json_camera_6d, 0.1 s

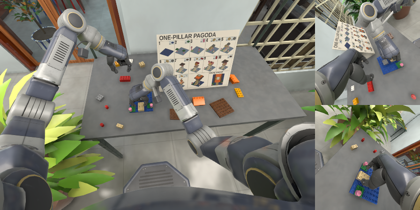R -92 -1 681, 0 51 86, -100 8 -4, 23, tips 14 21 124, 15 72 125, 6 44 65, -10 41 58, -21 40 52. L -161 -158 607, -1 51 86, -99 14 -9, 23, tips 15 -20 124, 15 -73 126, 6 -43 74, -10 -40 66, -22 -39 59. Base. Camera 644, 0 -51 -86
{"right": {"position": [-0.092, -0.001, 0.681], "rotation": [0.086, 0.857, -0.508, -0.996, 0.076, -0.041], "gripper": 0.023, "thumb": [0.014, 0.021, 0.124], "index": [0.015, 0.072, 0.125], "middle": [0.006, 0.044, 0.065], "ring": [-0.010, 0.041, 0.058], "little": [-0.021, 0.040, 0.052]}, "left": {"position": [-0.161, -0.158, 0.607], "rotation": [0.165, 0.848, -0.503, -0.986, 0.138, -0.089], "gripper": 0.023, "thumb": [0.015, -0.020, 0.124], "index": [0.015, -0.073, 0.126], "middle": [0.006, -0.043, 0.074], "ring": [-0.010, -0.040, 0.066], "little": [-0.022, -0.039, 0.059]}, "base": [0.000, 0.000, 0.000]}

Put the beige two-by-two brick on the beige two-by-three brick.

{"right": {"position": [-0.097, 0.015, 0.636], "rotation": [0.087, 0.856, -0.510, -0.996, 0.077, -0.040], "gripper": 0.023, "thumb": [0.014, 0.021, 0.125], "index": [0.015, 0.073, 0.125], "middle": [0.006, 0.044, 0.072], "ring": [-0.010, 0.041, 0.064], "little": [-0.021, 0.040, 0.055]}, "left": {"position": [-0.161, -0.158, 0.607], "rotation": [0.165, 0.849, -0.503, -0.986, 0.138, -0.090], "gripper": 0.023, "thumb": [0.015, -0.021, 0.124], "index": [0.015, -0.072, 0.126], "middle": [0.006, -0.044, 0.074], "ring": [-0.010, -0.040, 0.066], "little": [-0.021, -0.039, 0.059]}, "base": [0.000, 0.000, 0.000]}
